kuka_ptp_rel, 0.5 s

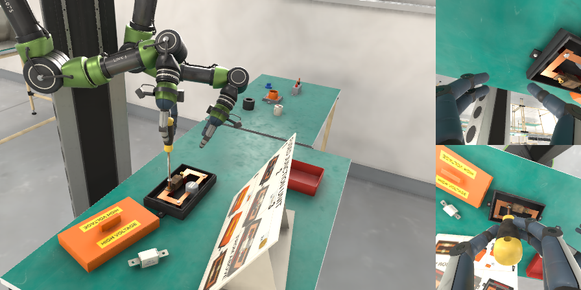R joints -63 9 101 -43 -109 -99, 342 128 225, 1 0 -100, -84 55 -1, 22, tips 0 -21 145, 12 16 146, -12 20 145. L joints 56 -20 107 40 -109 100, 217 312 102, -26 -31 -91, 78 -63 0, 60, tips 0 39 137, 12 -38 139, -12 -38 139. Torso joints 838. Base. Camera 1154 -188 685, -75 44 -49, 48 87 6

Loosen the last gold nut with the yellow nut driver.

R: PTP_REL {A1 4.83, A2 -9.54, A3 11.19, A4 22.88, A5 32.95, A6 -52.31}
R: GRIP(7.2)
L: PTP_REL {A1 -0.03, A2 0.15, A3 -0.14, A4 0.02, A5 -0.02, A6 0.07}
L: GRIP(59.5)
